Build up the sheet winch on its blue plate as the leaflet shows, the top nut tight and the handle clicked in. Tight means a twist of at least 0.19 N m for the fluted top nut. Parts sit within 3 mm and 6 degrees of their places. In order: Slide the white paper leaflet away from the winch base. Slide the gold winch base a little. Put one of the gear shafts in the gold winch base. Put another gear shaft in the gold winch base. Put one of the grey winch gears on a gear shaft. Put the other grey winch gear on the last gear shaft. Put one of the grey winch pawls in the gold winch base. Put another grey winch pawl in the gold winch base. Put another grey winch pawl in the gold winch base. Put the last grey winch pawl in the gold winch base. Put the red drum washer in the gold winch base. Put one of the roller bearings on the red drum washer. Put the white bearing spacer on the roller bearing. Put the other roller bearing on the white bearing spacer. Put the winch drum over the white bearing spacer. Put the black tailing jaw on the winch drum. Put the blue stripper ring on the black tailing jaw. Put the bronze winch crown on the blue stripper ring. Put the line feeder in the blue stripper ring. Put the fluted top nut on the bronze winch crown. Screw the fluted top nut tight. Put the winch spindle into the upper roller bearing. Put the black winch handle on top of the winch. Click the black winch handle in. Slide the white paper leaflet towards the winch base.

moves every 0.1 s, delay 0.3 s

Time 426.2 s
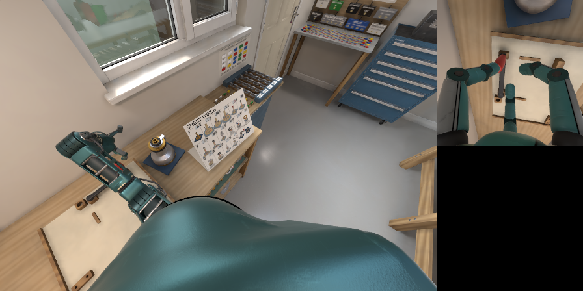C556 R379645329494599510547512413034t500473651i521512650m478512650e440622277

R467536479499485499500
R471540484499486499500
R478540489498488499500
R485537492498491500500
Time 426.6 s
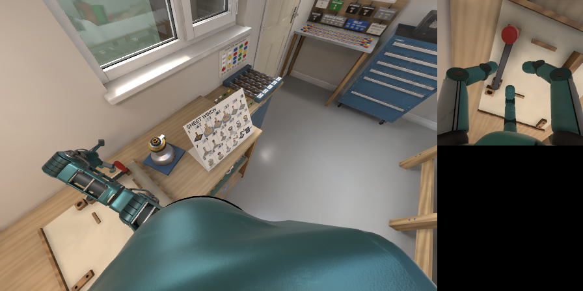C556 R364656318493599509566511425047t500468652i527516652m473516652e436621272

R492529496499495501500
R497522498499497501500
R499512499
hold
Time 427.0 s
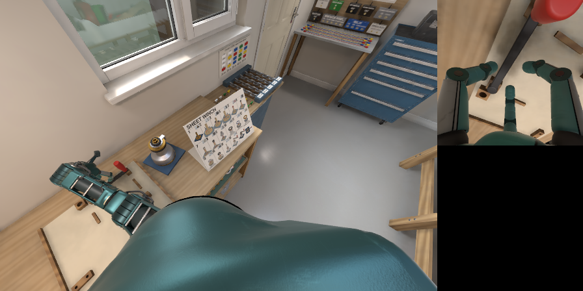C556 R357672314494600506575509435047t500468652i527516652m472516652e434619271

hold
hold
hold
hold
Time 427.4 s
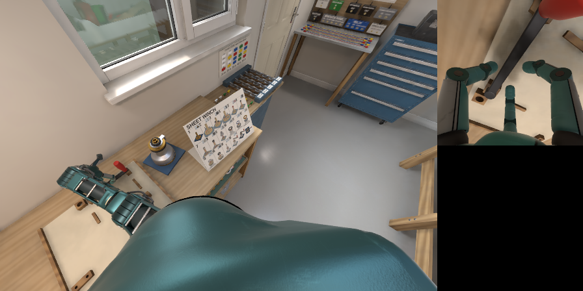C556 R357675313493600505576509436047t500468652i527516652m472516652e434619272

R500507502500501500500
R500513502
R501516502500501500500
R500514500
R500508500
R500502500
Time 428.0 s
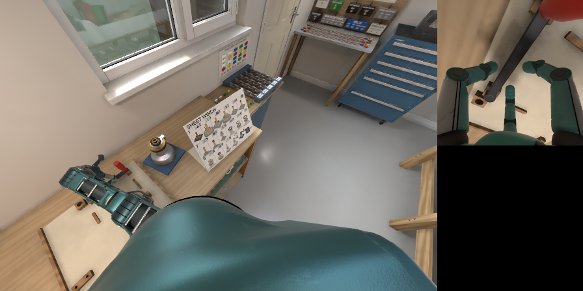C556 R357678314493600506575509435047t500468652i527516652m472516652e434618272

hold
hold
Rt500503500i498499500m502499500
Rt500508500i493496500m507496500
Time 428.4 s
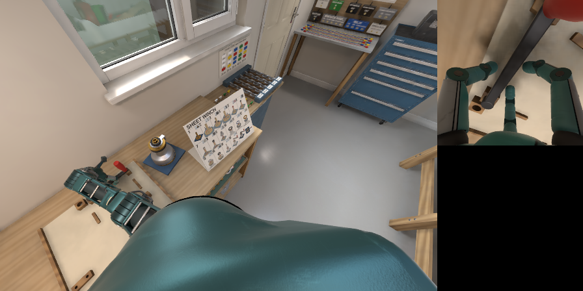C556 R357681314493600506575509434047t500468652i527516652m472516652e434618272

Rt500512500i490494500m510494500
Rt500512500i490494500m510494500
Rt500505500i494497500m504498500
Rt500499499i501501500m505497500
Rt500507497i495497497m506497497
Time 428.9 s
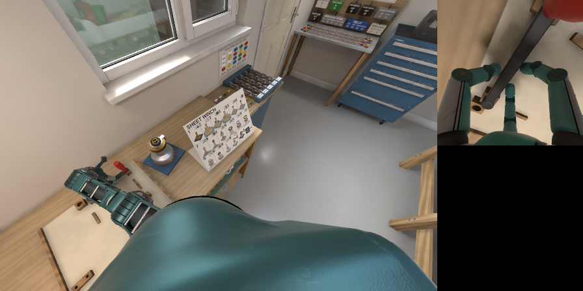C556 R357681314493600506575509434030t500477653i520512652m479512653e434618272

R500501500t500515494i486492493m514492493
Rt500521491i478488488m521488487
Rt500522490i478487488m523487486
hold
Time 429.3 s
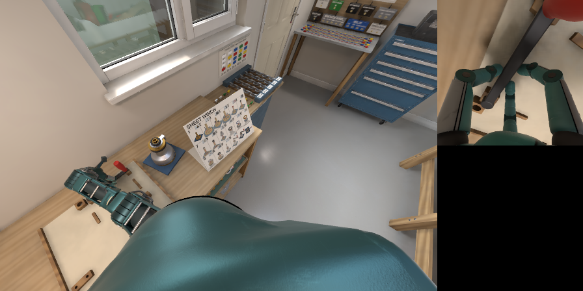C556 R357681314493600506575509435025t500478653i517510652m483510652e434618272

Rt500523489
Ri483490489m517490489
hold
hold
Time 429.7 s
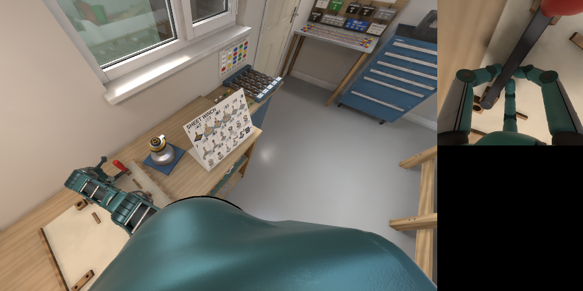C556 R357681314493600506575509435017t500477654i512507650m488507650e434618272

R500499500
R500497500
R500495500
R500494500
R500492500
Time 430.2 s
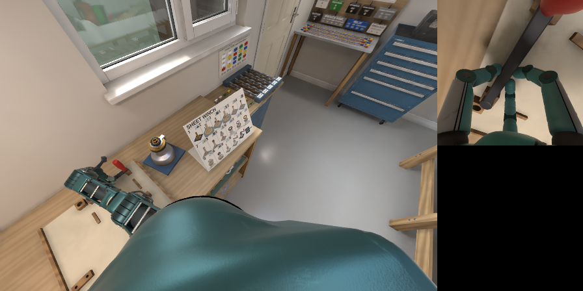C556 R357681314493600506575509435017t500476654i511507650m488507650e434618272

R500491500
R500490500
R500489499
R497484496
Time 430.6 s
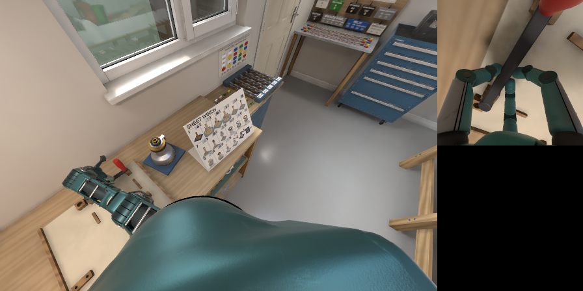C556 R357678314493600505575509435016t500476654i511506649m489506649e434619272

R493478491501498499500i486492490m514492491
R488471483501496499500
R484466476500495499500
R482461469500495499500
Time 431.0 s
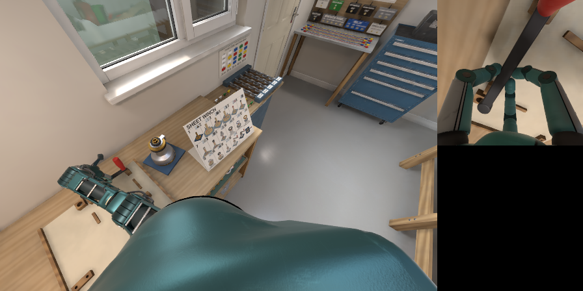C556 R356673313493600505575509435015t500476654i510506649m490506648e433618271

R481459465500494499500
R482458462499493500500t500525488i487492492m513492492
R484459461498493501500
R486460461498493501500
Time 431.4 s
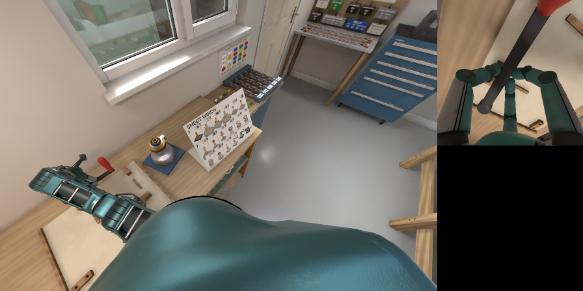C556 R350659302494600505580508440014t500476654i509505648m490506648e428614266

R487460460498493502500
R489462460497493503500
R491466463497494503500
R494474471497495502500i488492492m512491493
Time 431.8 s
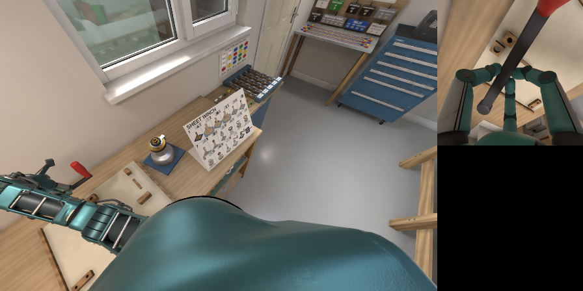C556 R343642286492600503585508448014t500476654i510505649m490506648e422608261

R496481480497497502500i488491492m512491493
R499490490i488491492m512491493
R500496497i488491492m512491492
Ri488491492m512491492
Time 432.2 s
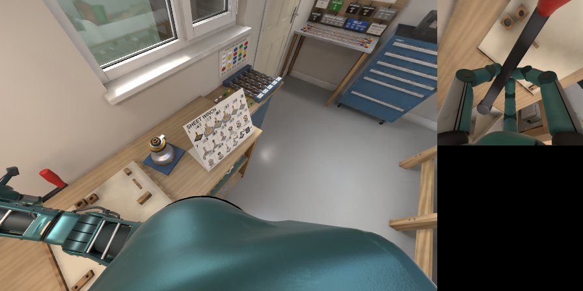C556 R339630273488599498589510455015t500476654i510506649m490506648e419605256

Ri488491492m512491492
R500499500i488491491m512491492
R500494500i488491491m512491492e500495500
R500486500i488491491m512491492e500487500
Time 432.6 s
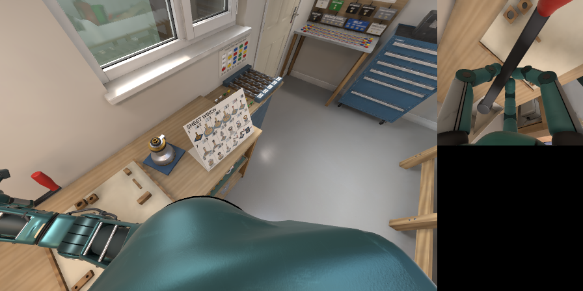C556 R339628271487599496589510455015t500476654i510506649m490506648e419605256

R500478500t500526488i488491492m512491493e500480500
R501473500i488491492m512491492e499477500
R501475500i489491492m512490492e499478500
R501478500t500526487i488491492m512490492e500480500
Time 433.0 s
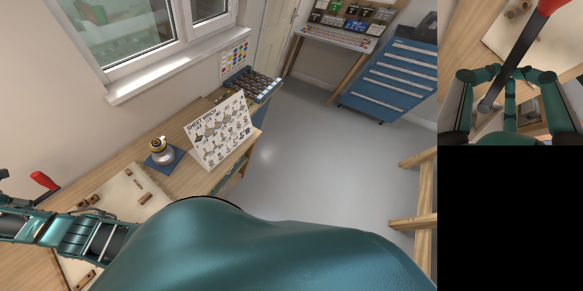C556 R339628271487599496589510455014t500476654i509505649m490506648e419604256

R500481500i489491492m512490492e501481500
R500486500i489491492m511490492e502483500
R500493500i489490492m511490492e503490500
Ri489490492m511490492
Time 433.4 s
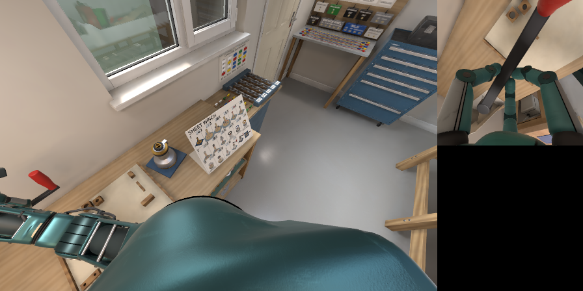C556 R339626271487599496589510455015t500476654i510506649m490506648e419604256

Ri489490492m511490492
Ri489490492m511490493
Ri489490492m511490493
Ri489490492m511490493 B499500499
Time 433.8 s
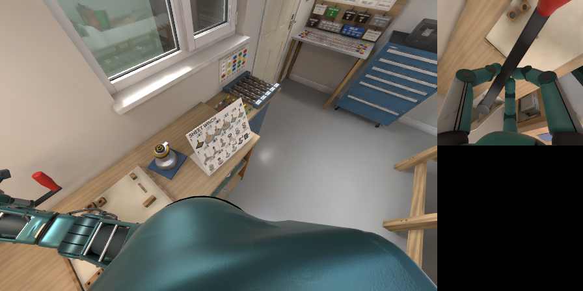C556 R339629271487599496589510455014t500476654i510505649m490506648e419605256

Ri489490492m511490492 B496500492
Ri489490492m511489492 B492500480
R501499500i489490492m511489492 B486500465
R502498501i489490492m511489492 B480501453
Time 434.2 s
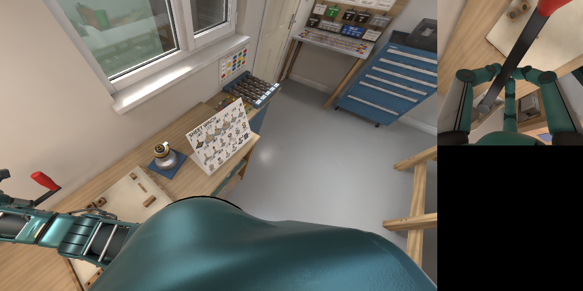C556 R339628271487599496589510455015t500476654i510505649m490506649e419604256

Ri490490492m511489492 B475501442
R502498500i490490492m510489492 B472502434
Ri490490492m510489493 B469502428
Ri490490492m510489493 B467502423
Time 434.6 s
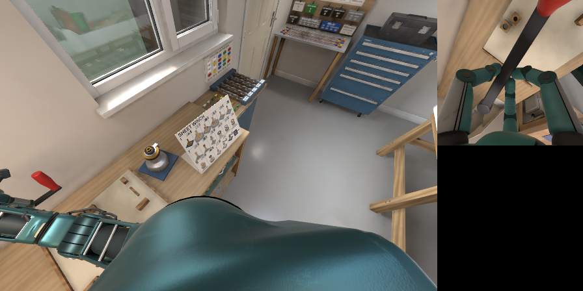C556 R339628271487599496589510455015t500476654i510506649m490506648e419604256

Ri490489492m510489493 B465502421
R500499500i490489493m510489493 B465503419
R501499500i490489493m510489493 B466503420
Ri490489493m510489493 B469502426
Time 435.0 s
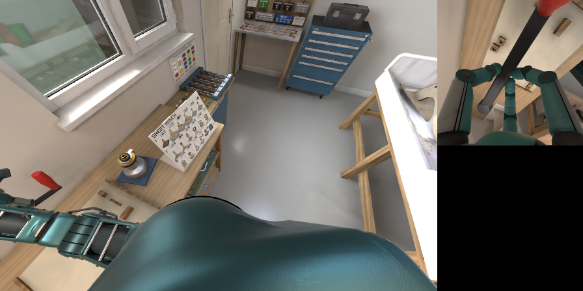C556 R339628271487599496589510455015t500476654i510506649m490506649e419604256

Ri490489492m510489493 B471502434
Ri490489492m510489493 B474502442
R499500500i490489492m510489493 B479501452
R499500499i490489492m510489493 B484501464
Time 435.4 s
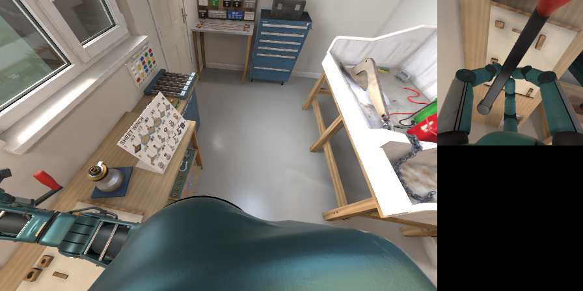C556 R339628271487599496589510455015t500476654i510506649m490506649e419605257

R499500499i490489492m510489493 B490501476
Ri490489492m510489493 B495501488
R499499500i490489492m510489493 B499500493
Ri490489492m509489493 B501500486
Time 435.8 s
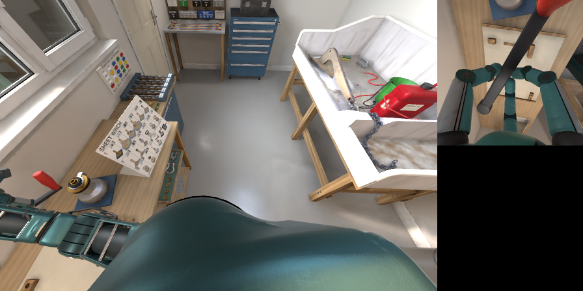C556 R339628271487599496589510455015t500476654i510506649m490506649e419605257

Rt500527487i490489492m509489493 B501500473
Ri491489492m509489493 B500500460
R502499502i491489492m509488493 B500500449
Ri491489492m509488493 B500500440
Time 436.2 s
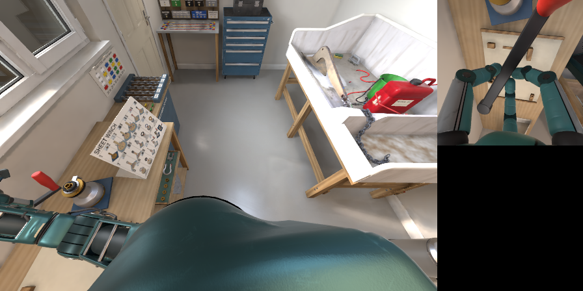C556 R339628271487599497589510455015t500476654i510506649m490506649e420604256

Ri491489492m509488493 B500500432
Ri491489492m509488493 B500500426
R501499501i491489493m509488493 B500500421
R501499501i491489493m509488493 B500500418
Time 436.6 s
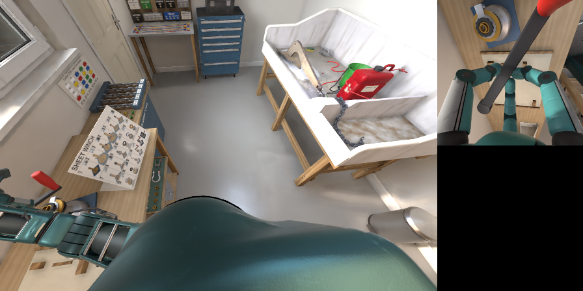C556 R339628271487599496589510455015t500476654i510506649m490506649e419604256

Ri491489493m509488493 B500500417
Rt500527486i491489493m509488493 B500500418
Ri491489493m509488493 B500500420
Ri491489493m509488493 B500500424
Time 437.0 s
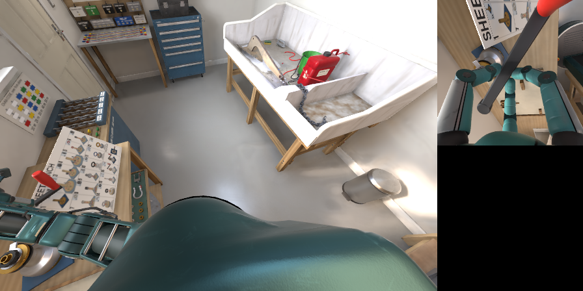C556 R339628271487599496589510455015t500476654i510506649m490506649e419604256

Ri491489493m509488494 B500501429
Ri491489493m509488494 B500501437
Ri491489493m509488493 B500501446
R500499499i492489493m509488493 B500501457
